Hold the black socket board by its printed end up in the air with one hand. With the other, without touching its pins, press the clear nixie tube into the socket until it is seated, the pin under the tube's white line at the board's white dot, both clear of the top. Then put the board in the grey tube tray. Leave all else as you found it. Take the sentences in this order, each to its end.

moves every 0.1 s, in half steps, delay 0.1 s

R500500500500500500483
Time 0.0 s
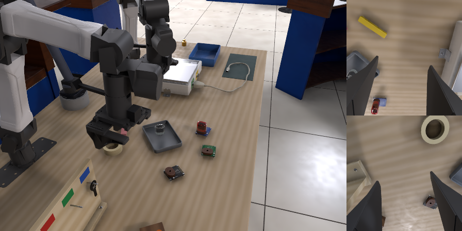C535 R458616392498600501540500592075 L474616464499600501540499592075

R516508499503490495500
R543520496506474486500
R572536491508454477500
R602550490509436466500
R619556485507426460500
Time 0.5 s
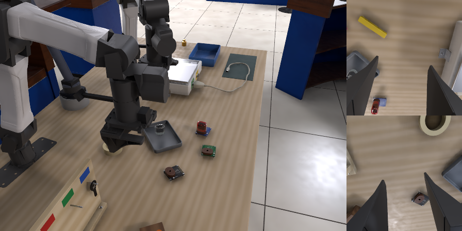C535 R470622391510599506515492599058 L474616464499600501540499592075

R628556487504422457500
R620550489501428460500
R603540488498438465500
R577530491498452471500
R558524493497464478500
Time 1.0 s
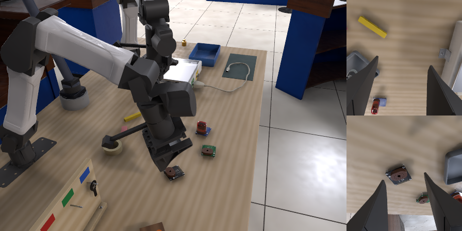C535 R493632387532593517463495593058 L474616464499600501540499592075

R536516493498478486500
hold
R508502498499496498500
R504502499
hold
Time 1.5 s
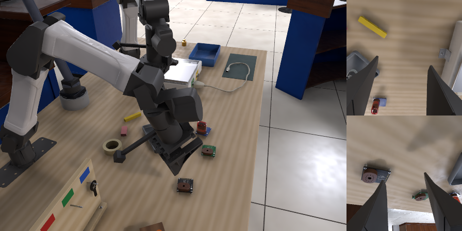C535 R499634386537591520451500587058 L474616464499600501540499592075

R505502494499488502500
R511504488493472506500
R519502480488452510500
R523502472484434511500
R526500469485424513500
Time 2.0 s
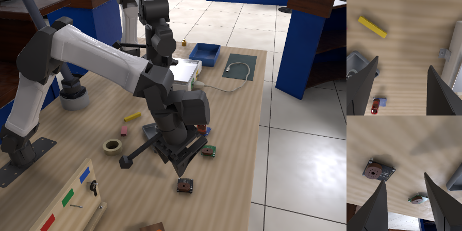C535 R501635384528593522433502575058 L474616464499600501540499592075

R526500469489420512500
R524502470493426511500
R519504471496436507500
R514504477498450507500
R509504483499462504500
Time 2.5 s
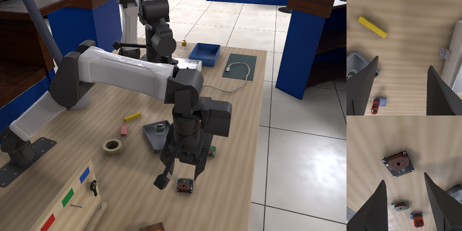C535 R507634377508596526403502525058 L474616464499600501540499592075

R503504491499476504500
R498504494
hold
hold
R486502502
